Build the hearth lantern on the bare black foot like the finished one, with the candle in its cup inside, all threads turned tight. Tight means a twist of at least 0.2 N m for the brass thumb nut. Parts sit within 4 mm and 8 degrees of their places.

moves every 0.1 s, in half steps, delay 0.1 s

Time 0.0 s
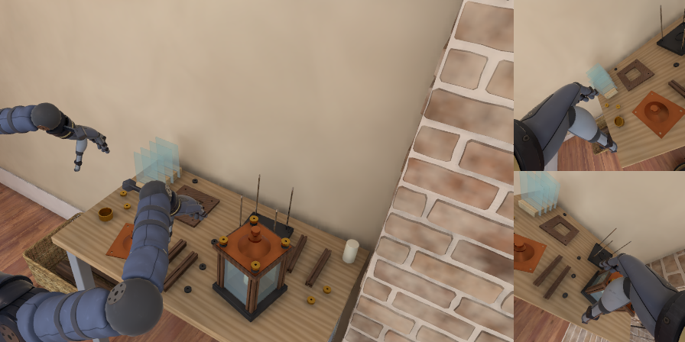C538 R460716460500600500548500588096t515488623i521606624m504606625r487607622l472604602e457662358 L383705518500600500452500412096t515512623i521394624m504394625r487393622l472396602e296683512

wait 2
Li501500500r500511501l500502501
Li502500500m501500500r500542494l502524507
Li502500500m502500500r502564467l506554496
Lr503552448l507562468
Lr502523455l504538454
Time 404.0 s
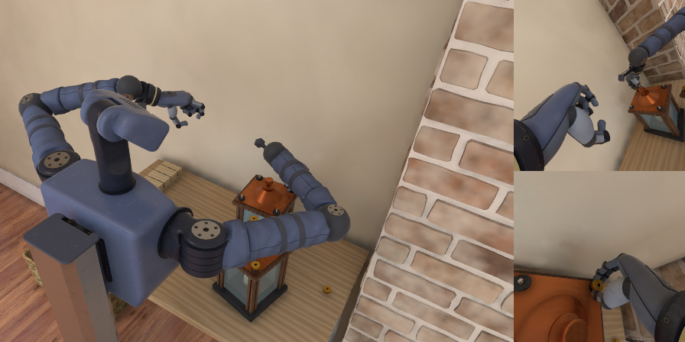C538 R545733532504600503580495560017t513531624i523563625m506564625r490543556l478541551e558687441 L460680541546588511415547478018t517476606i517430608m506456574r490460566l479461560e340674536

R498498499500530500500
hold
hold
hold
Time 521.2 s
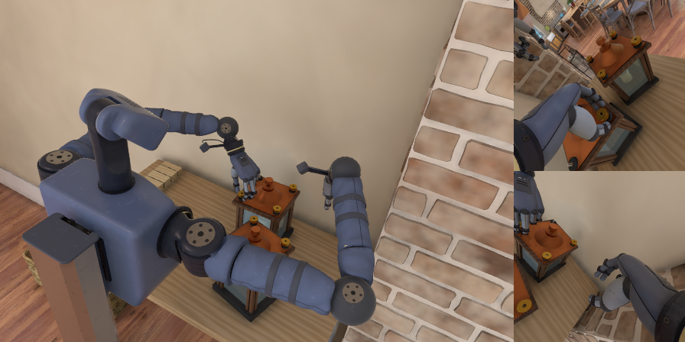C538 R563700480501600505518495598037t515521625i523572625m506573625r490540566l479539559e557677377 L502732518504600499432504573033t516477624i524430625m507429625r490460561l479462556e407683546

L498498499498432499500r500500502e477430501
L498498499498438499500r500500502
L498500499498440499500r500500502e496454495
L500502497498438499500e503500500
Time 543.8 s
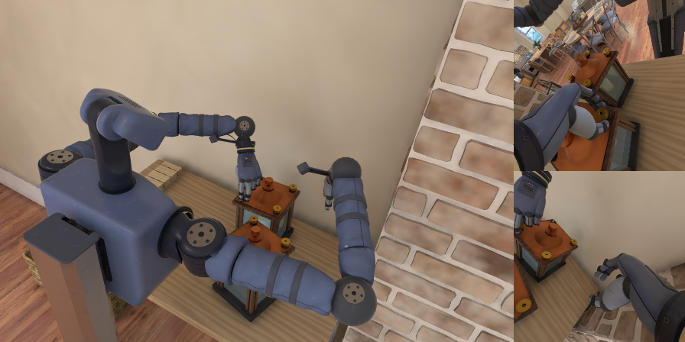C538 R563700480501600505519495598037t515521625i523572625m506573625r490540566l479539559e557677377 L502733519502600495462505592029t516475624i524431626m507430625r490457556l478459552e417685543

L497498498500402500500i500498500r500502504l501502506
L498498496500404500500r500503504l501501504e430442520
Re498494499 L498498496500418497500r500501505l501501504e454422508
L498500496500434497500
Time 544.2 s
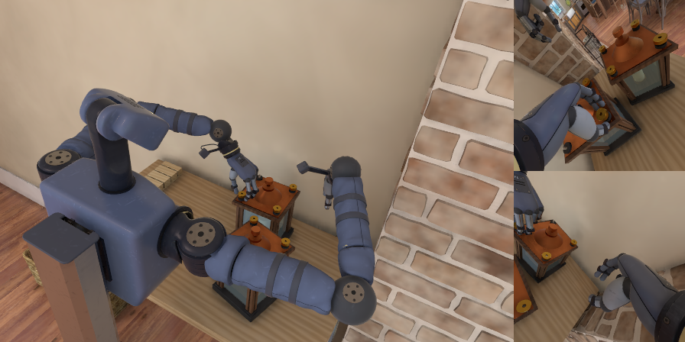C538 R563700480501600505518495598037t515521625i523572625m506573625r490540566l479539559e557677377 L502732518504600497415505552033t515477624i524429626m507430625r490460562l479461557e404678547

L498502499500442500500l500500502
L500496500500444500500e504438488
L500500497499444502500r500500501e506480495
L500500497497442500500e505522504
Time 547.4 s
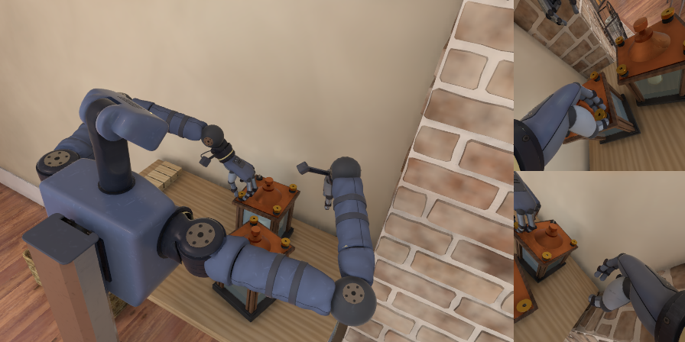C538 R563700480501600505518494598037t515521625i523572625m506573625r490540566l479539559e557677377 L501733518505600498410505543017t516470624i523438625m505437625r490460558l479460553e401680548

L504500505500578500500t498485495i499507498m500508497r499499499l500499499
L505500504499588502500t497489497i499505499m500506498l500499499
L505500504499596502500r499499499
L506500502500600500500r500499499l500499499e597502460
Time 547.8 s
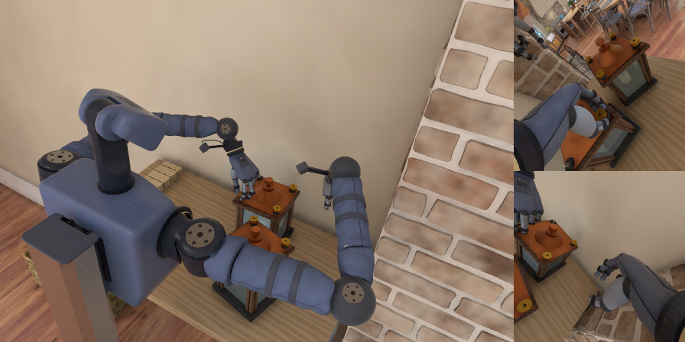C538 R563700479501600505518494598037t515521625i523572625m506573625r490540566l479539559e557677377 L501733518502600496453505588018t516470624i524438626m506437625r490459557l478459551e414690543

L506500502500600500500t496489497m500505498r500498499
L506500499499594502500t496490497i499505498e606478441
L506500499499580502500e587468443
L506498499500558503500t496491497
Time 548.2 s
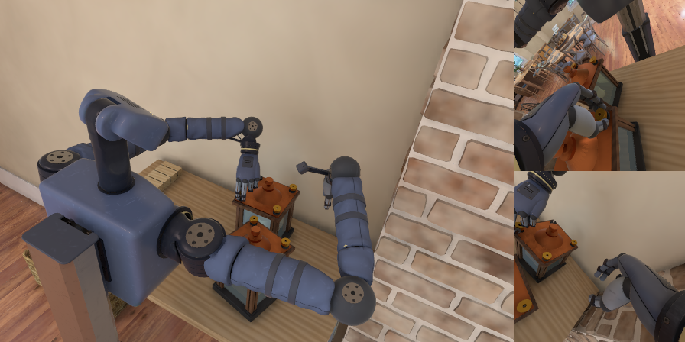C538 R563700480501600505518495598037t515521625i523572625m506573625r490540566l479539559e557677377 L501733519500600494513505599018t516470624i524438625m506436625r490457556l478458551e430687535

L504498498500528503500t496489496i499506498m500507497
L504498498500508500500t496486496i498508498m500508497
Lt497484495i498509497m500509496
Lt497483495i498510497m500510496
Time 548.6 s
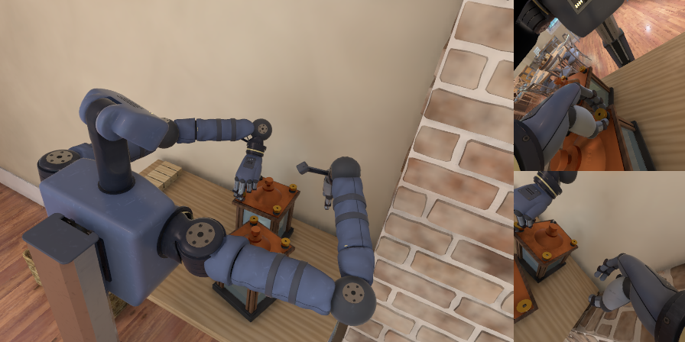C538 R563700480501600505518495598037t515521625i523572625m506573625r490540566l479539559e557677377 L501733519499600495532505595018t515469624i524437625m506436625r490457556l478458551e438685529

Lt498490497i499506498m500506498
Lt500499500i500501500m500501500
L505498496502490501500t500501500i500498500m500499500
L504500498500468500500t500503500i500497500m500498500
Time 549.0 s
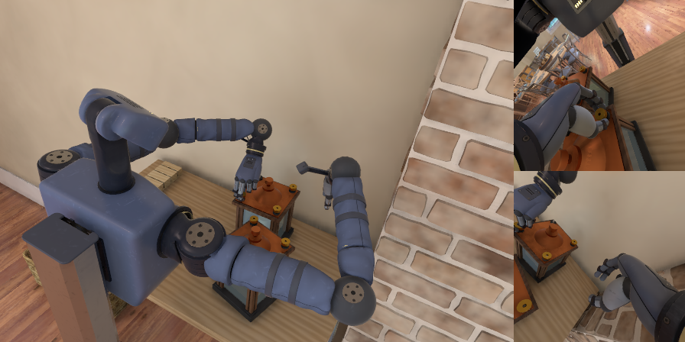C538 R563700480501600505518495598037t515521625i523572625m506573625r490540566l479539559e557677377 L501733519499600495531505595019t516470624i524437626m507435626r490457556l478458551e438685529

L501500498499442502500t499504500i500497500m500497500e439508542
L498500499499420502500t499505500i500494500m499495500r500501501l500501501
L494498501500406500500t499505500i499494500r500501502e394502559
L493498500498400499500t499503500i499496500r500502506l501502505
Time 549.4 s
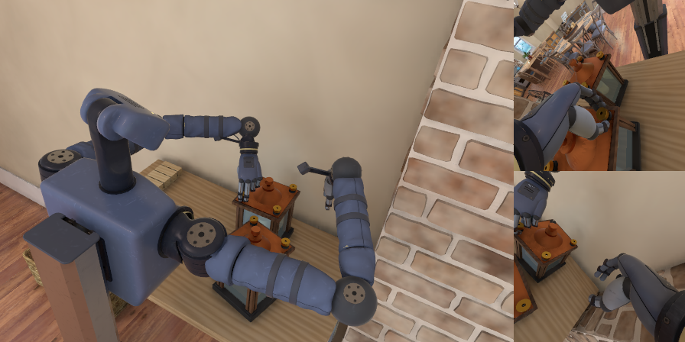C538 R564700480501600505519495598037t515521625i523572625m506573625r490540566l479539559e557677377 L502733518501600495484505599029t516475624i524431626m506431626r490458556l478459551e427686537

L494498498498400499500i500499500r500501504l501501503e403484540
L498498496498402499500i500501500l501501506
L500498497498408499500r500502503e438434516
L500498497500422500500r500502503l500501504
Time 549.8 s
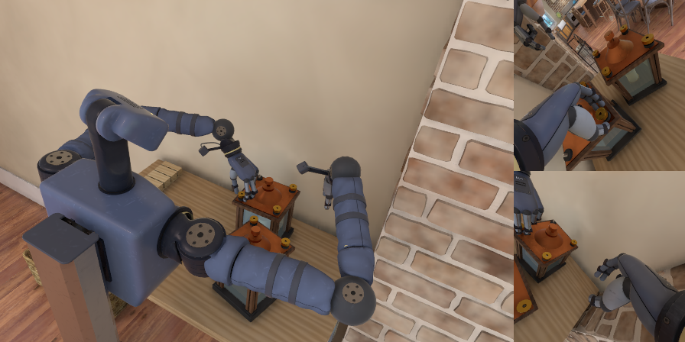C538 R563700480501600505518495598037t515521625i523572625m506573625r490540566l479539559e557677377 L501733518504600497421505562033t515477624i524429626m506429626r490459561l479460556e406682547

L500498497500434500500r500501503l500500502
L500500497498438499500r500500502e494446495
L500500497498440499500e498482499
L500500497500440500500r500499501e506520502
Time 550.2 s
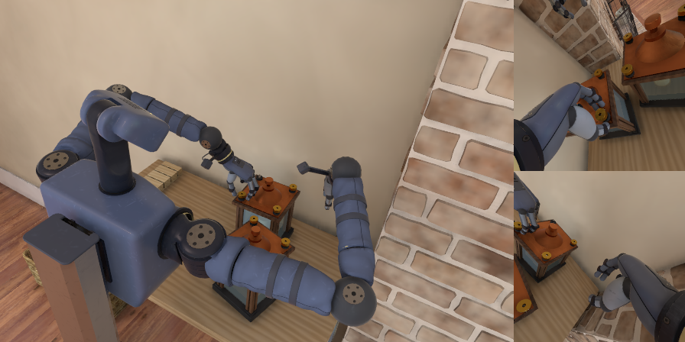C538 R563700480501600505518495598037t515521625i523572625m506573625r490540566l479539559e557678378 L501733518505600499401505516033t515477624i524429626m506429626r490461565l478461559e401667547

L500502500500438500500r500499501e509552504
L502500501500428500500
L503500500500416500500
L504498498501406498500
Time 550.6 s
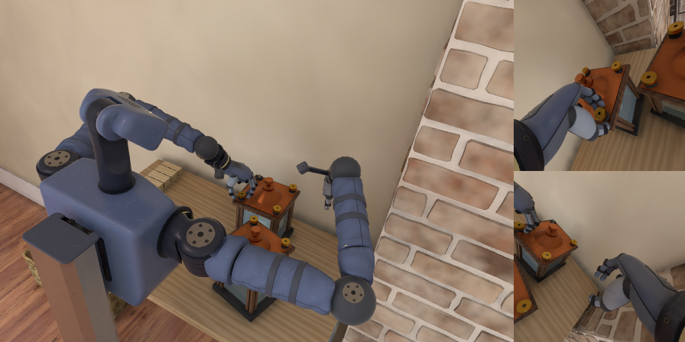C538 R563700480501600505518495598037t515521625i523572625m506573625r490540566l479539559e557677377 L501733518505600501406505466033t515477624i524429626m506429626r490460566l478461559e403674547

L502498497500402500500
L503498500502408501500
L501500498502424501500e576500464
L500500500502450501500e549488474
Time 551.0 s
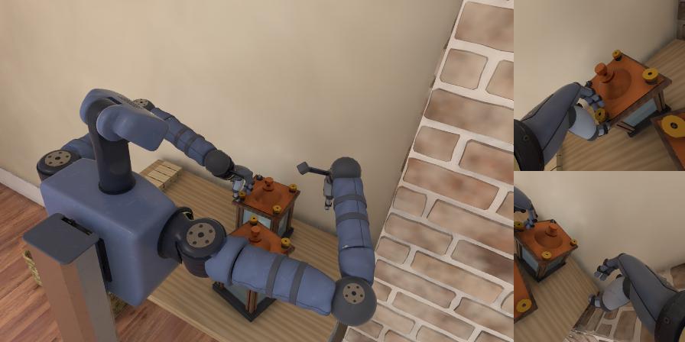C538 R563700479501600505518495598037t515521625i523572625m506573625r490540566l479539559e557677377 L502732518504600504449506414033t515477624i524429626m506429626r490460566l478461559e419676542

L499500502502478501500
L497500500499494502500
L498500499
hold
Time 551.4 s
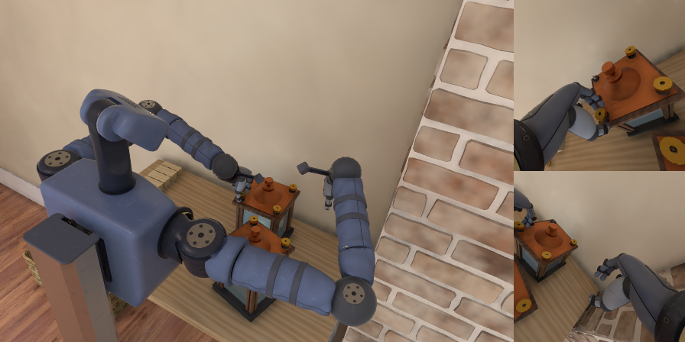C538 R563700480501600505518495598037t515521625i523572625m506573625r490540566l479539559e557677377 L502732518503600505463505407033t515477624i524429626m506429626r490460566l478461559e425675538

Lt500495500i500506500m500506500
hold
L500500500500502500500i500506499m500506499
L499500502500504500500t500496500i500504499m500502499
